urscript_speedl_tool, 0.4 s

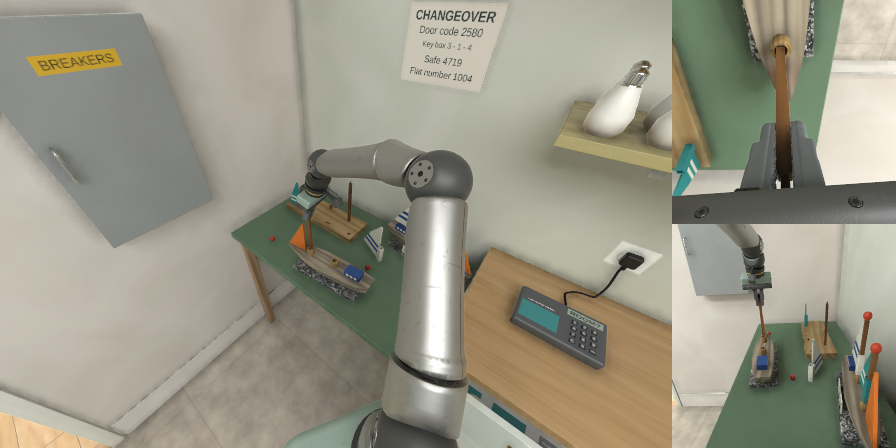R -94 549 668, -26 95 17, -56 0 -83, 10. Head -19 41. Camera 1608, 0 66 75, 100 0 0

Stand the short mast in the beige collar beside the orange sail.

speedl(in_tool([0.015, 0.000, 0.048, 0.00, 0.00, 0.00]), a=5)
rq_move(255)
set_head([0.00, 0.00])
